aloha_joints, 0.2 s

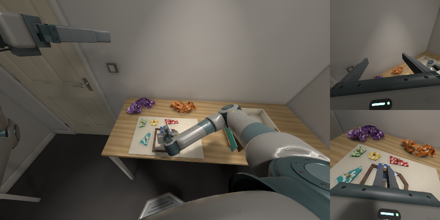R joints 56 34 -109 121 -7 -93 -70, 566 -154 955, 80 -9 -59, -11 -99 0, 13. L joints 73 28 -19 135 -114 91 37, 552 75 1558, 67 -70 -24, -72 -69 2, 128. Torso joints 912. Camera 133 -24 1637, 66 -20 -73, -29 -96 0
[1.266, 0.489, -0.323, 2.363, -1.988, 1.587, 0.640, 1.00, 0.986, 0.589, -1.899, 2.113, -0.116, -1.624, -1.223, 0.10, 0.912]

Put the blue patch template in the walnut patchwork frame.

[1.266, 0.489, -0.323, 2.363, -1.988, 1.586, 0.640, 1.00, 0.928, 0.448, -1.826, 2.015, -0.063, -1.806, -1.169, 0.02, 0.912]
